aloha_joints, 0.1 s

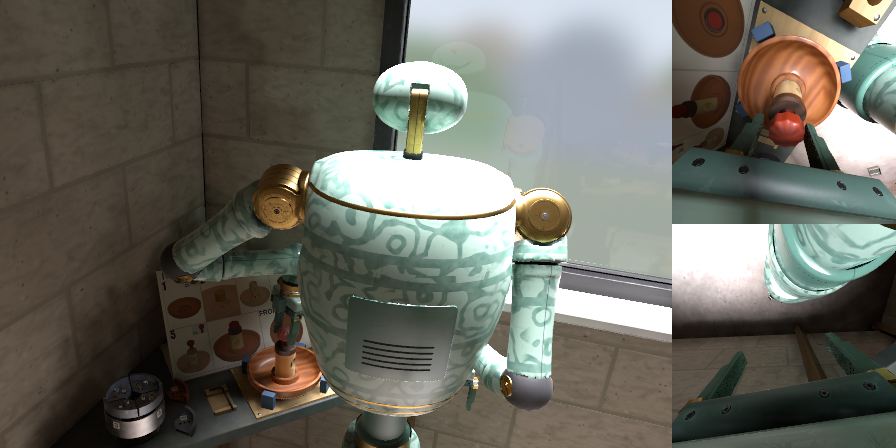R joints -25 4 -18 109 25 -98 49, 179 -157 38, 0 1 -100, 0 100 1, 110. L joints 14 54 -55 125 79 -115 -128, 231 269 155, -11 12 -99, -72 -70 -1, 55. Torso joints 505. Base. Camera -941 53 953, 92 8 -38, 11 -99 5
[0.250, 0.937, -0.958, 2.176, 1.380, -2.001, -2.240, 0.50, -0.445, 0.061, -0.323, 1.899, 0.435, -1.714, 0.852, 1.00, 0.505, 0.000, 0.000, 0.000]

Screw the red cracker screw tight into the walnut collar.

[0.209, 0.951, -0.887, 2.161, 1.415, -1.930, -1.837, 0.50, -0.444, 0.061, -0.323, 1.899, 0.436, -1.715, 0.852, 1.00, 0.504, 0.000, 0.000, 0.000]
